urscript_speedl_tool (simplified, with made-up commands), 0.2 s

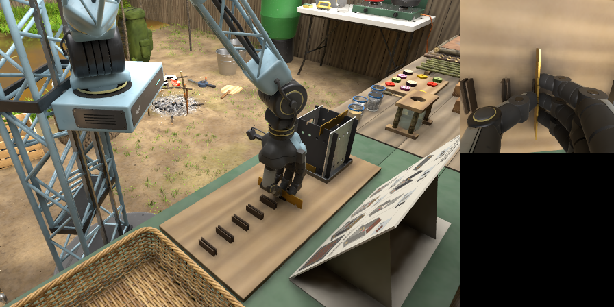R 136 566 696, 8 99 9, 70 -12 70, 0, tips 0 -11 175, 30 9 178, 0 9 178, -30 10 178. Camera 610, 0 55 84, 100 -1 0

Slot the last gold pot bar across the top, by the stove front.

speedl(in_tool([0.001, 0.015, -0.088, 0.00, 0.00, 0.00]), a=5)
rq_move(255)
set_thumb([0.000, 0.000, 0.000])
set_index([0.000, 0.000, 0.000])
set_middle([0.000, 0.000, 0.000])
set_ring([0.000, 0.000, 0.000])
